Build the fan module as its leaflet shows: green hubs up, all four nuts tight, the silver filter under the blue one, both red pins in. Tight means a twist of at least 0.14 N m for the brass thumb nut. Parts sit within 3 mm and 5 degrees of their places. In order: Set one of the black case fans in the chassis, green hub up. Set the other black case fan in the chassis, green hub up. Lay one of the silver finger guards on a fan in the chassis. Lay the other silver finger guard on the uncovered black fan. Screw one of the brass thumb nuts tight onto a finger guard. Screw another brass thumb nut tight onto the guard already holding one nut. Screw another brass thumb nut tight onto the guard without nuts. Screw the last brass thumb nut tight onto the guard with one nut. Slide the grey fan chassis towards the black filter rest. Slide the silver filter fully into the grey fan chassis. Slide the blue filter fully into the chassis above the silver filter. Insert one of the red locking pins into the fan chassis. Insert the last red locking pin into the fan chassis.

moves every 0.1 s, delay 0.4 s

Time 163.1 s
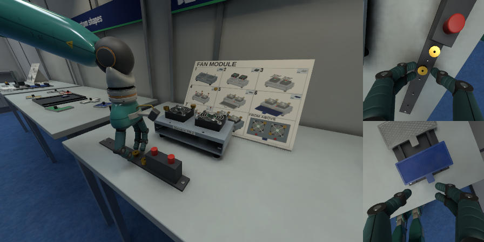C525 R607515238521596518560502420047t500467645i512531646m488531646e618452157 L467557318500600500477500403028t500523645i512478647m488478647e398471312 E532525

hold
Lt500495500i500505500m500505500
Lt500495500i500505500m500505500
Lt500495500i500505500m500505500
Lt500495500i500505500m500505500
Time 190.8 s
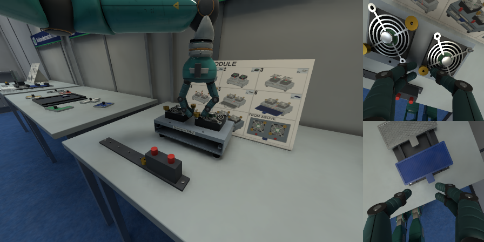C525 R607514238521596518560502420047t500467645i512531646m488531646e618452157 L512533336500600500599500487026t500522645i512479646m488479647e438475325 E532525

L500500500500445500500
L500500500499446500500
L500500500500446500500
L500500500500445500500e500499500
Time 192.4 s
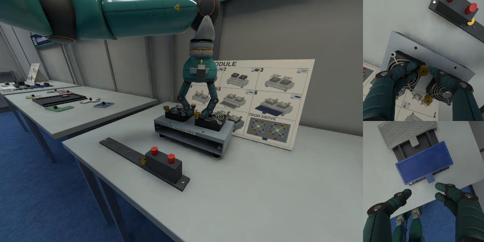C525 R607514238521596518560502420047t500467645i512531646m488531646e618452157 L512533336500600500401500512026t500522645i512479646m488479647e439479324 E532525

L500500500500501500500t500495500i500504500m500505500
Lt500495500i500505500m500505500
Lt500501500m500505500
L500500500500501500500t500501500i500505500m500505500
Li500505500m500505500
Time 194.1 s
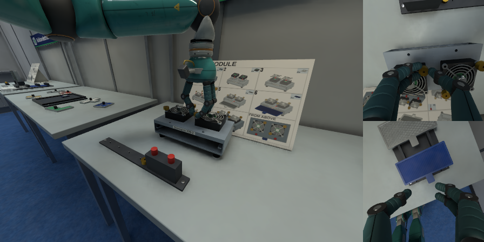C525 R607514238521596518560502420047t500467645i512531646m488531646e618452157 L512533336500600500431500572012t500518645i512489646m488488646e439478325 E532525

L501500500500556500500
L501500500500555500500t500491497i500506498m500508497
L501500500500555500500t500490497
L501500499500556500500t500489496i500507497m500509496
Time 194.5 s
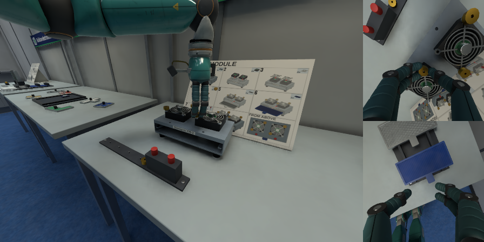C525 R607514238521596518560502420047t500467645i512531646m488531646e618452157 L512533336500600500506500600012t500518645i512489646m488488647e438477325 E532525

L501500499500556500500
L500500499501555500500i500508497
L500500499501555500500m500508497
L500500499500556501500
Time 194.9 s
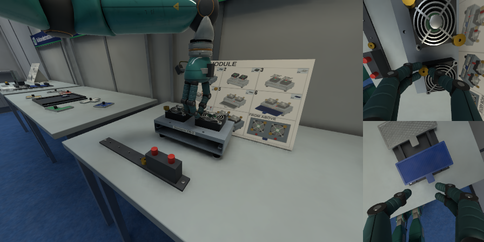C525 R607514238521596518560502420047t500467645i512531646m488531646e618452157 L512533336500600500578500563011t500517645i512489646m488488647e438476325 E532525

L500500499500555501500
L500500499500555501500
L500500499500556500500
L500500499500556500500
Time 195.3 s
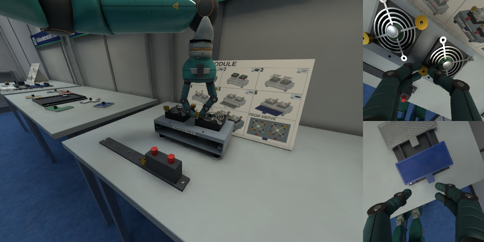C525 R607514238521596518560502420047t500467645i512531646m488531646e618452157 L512533336501600500599499484010t500517645i512489646m488489646e438475325 E532525

L500500499500555501500
L500500500500555501500
L500500500500555500500
L500500500500555500500t500493497i500507497m500508497
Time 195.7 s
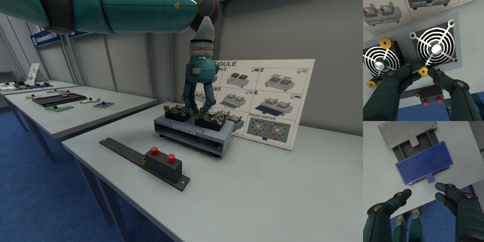C525 R607514238521596518560502420047t500467645i512531646m488531646e618452157 L512533336500600500555500416010t500516645i512489646m488489646e438475325 E532525

L500500500500556501500t500494498i500506498m500507498
L500500500500556501500i500505498
L500500499500555500500m500506498
L499500500500551500500
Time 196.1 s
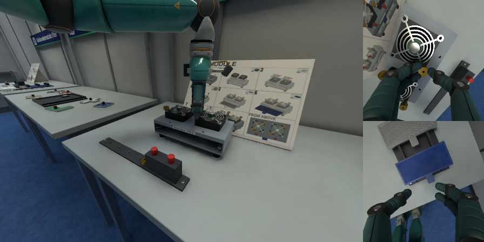C525 R607514238521596518560502420047t500467645i512531646m488531646e618452157 L512533336500600500475500403010t500516645i512489646m488489646e438474325 E532525

L500500500500532500500
L500500500500511500500
L500500500500502500500
hold
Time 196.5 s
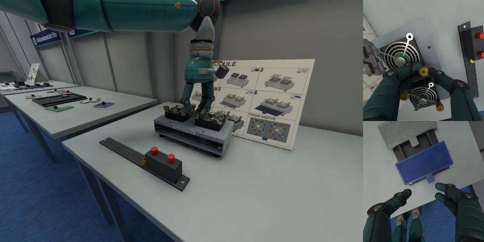C525 R607514238521596518560502420047t500467645i512531646m488531646e618452157 L512533336500600500411500454011t500517645i512489646m488489647e439474325 E532525

Lt500495498i500504498m500505498
L500500500500499500500t500498499i500501499m500502499
L500500500500496500500t500501500i500499500m500499500
L500500500500488500500t500502500i500498500m500498500
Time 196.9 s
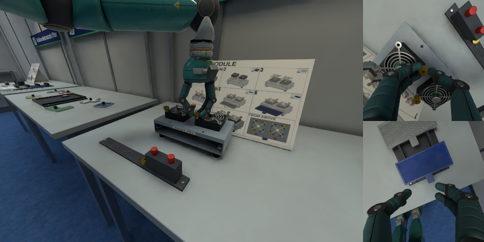C525 R607514238521596518560502420047t500467645i512531646m488531646e618452157 L512533336500600500402500481011t500517645i512489646m488489647e438473325 E532525

L500500500500477500500t500503500i500497500m500497500
L500500500500463500500t500504500i500495500m500496500
L500500500500452500500i500492500m500492500e500498500
L500500500500447499500t500501500m500494500
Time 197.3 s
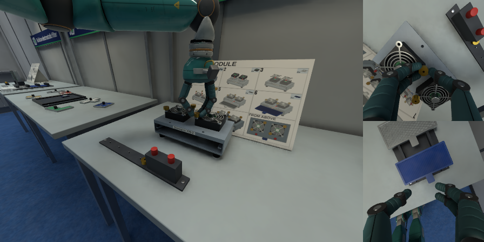C525 R607514238521596518560502420047t500467645i512531646m488531646e618452157 L512533336500600500403500476013t500518645i512488646m488487647e438473325 E532525

L500499500500445499500
L499500500500445500500
L500500500500445500500
L500500500500445499500
